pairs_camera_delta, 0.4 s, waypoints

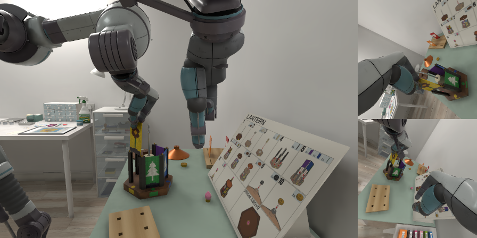R 37 26 339, -1 98 18, 19 -18 97, 3, tips 22 41 153, 24 75 155, 9 54 93. L -132 9 611, -32 80 51, -52 30 -80, 0, tips 22 -46 153, 25 -63 154, 9 -56 79. Base. Camera 371, 2 -98 -18

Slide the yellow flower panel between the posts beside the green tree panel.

R: position x=+0 y=+0 z=+0 grip=+1 thumb thumb_x=+0 thumb_y=-1 thumb_z=+0 index index_x=+0 index_y=+1 index_z=+0 middle middle_x=+0 middle_y=+0 middle_z=+0 | L: position x=+3 y=+8 z=+0 thumb thumb_x=+4 thumb_y=-17 thumb_z=-6 index index_x=+2 index_y=+8 index_z=-3 middle middle_x=+0 middle_y=+0 middle_z=+0 | base forward=+0 left=+0 turn_left=+0.0
